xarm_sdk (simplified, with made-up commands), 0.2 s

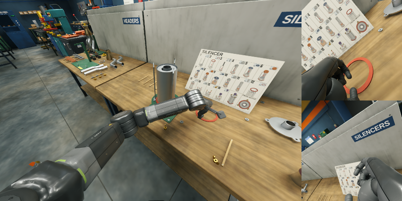R 591 -311 448, 32 88 -35, 94 -34 0, 29, tips 16 16 107, 16 77 108, 6 44 74, -10 40 66, -21 39 59. L 630 -64 36, 13 -6 -99, -89 44 -14, 12, tips 17 -28 106, 17 -66 108, 6 -44 74, -10 -40 66, -21 -39 60. Base. Head 23 32. Camera 164 32 505, 68 33 -66, 38 -92 -7
right.set_servo_cartesian([590.7, -310.9, 448.5, -179.8, -69.7, 69.9])
right.set_gripper_position(258)
right.move_thumb(15.8, 16.4, 106.8)
right.move_index(16.0, 77.3, 107.6)
right.move_middle(6.2, 43.7, 74.2)
right.move_ring(-9.9, 40.2, 65.8)
right.move_little(-20.9, 38.7, 59.1)
left.set_servo_cartesian([630.4, -64.1, 36.0, -172.0, 0.1, -116.4])
left.set_gripper_position(105)
left.move_thumb(17.4, -28.0, 106.4)
left.move_index(17.5, -65.9, 108.2)
left.move_middle(6.5, -44.0, 74.0)
left.move_ring(-9.7, -40.1, 66.2)
left.move_little(-21.4, -39.0, 59.7)
base.move(0.0, 0.0, 0.0)
head.move(22.7, 31.9)

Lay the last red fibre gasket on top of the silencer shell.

right.set_servo_cartesian([590.8, -310.7, 448.4, -180.0, -69.7, 70.1])
right.set_gripper_position(255)
right.move_thumb(15.7, 17.1, 106.7)
right.move_index(15.6, 77.3, 107.6)
right.move_middle(6.2, 43.7, 74.3)
right.move_ring(-9.9, 40.4, 65.8)
right.move_little(-20.6, 38.6, 59.1)
left.set_servo_cartesian([628.3, -62.9, 22.7, -172.0, 0.1, -116.9])
left.set_gripper_position(107)
left.move_thumb(16.9, -27.4, 106.0)
left.move_index(17.4, -66.0, 108.2)
left.move_middle(6.5, -44.0, 74.1)
left.move_ring(-9.7, -40.1, 66.3)
left.move_little(-21.2, -39.0, 59.7)
base.move(0.3, 0.1, 0.0)
